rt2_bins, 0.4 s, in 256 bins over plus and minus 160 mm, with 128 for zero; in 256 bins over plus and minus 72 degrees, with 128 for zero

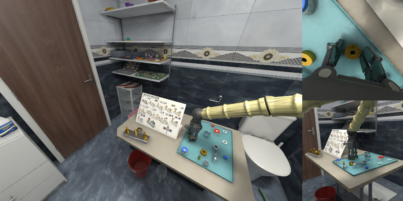R 698 -332 27, 1 1 -100, 99 -11 1, 59. Base. Camera 141 -1 702, 86 0 -51, 0 -100 0

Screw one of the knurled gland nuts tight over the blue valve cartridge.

0 128 128 127 128 128 128 184 128 128 128
